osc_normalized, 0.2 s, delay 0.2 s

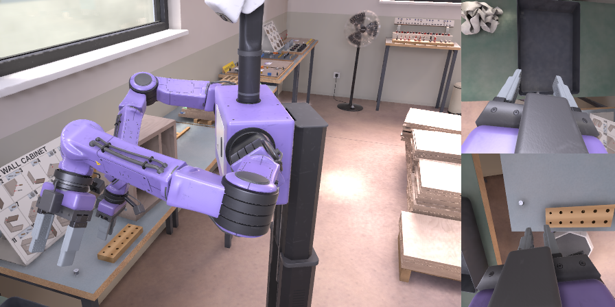R 480 14 921, 32 1 -95, -32 -94 -12, 24. L 487 427 1174, 31 41 -86, 81 -59 0, 67. Base. Camera 239 1074 1663, -12 -90 -42, -99 12 1

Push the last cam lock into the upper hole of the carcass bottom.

[0.175, 0.053, -0.093, -0.073, -0.071, 0.087, 0.49, 0.000, 0.000, 0.000, 0.000, 0.000, 0.000, -0.43, 0.000, 0.000, 0.000]
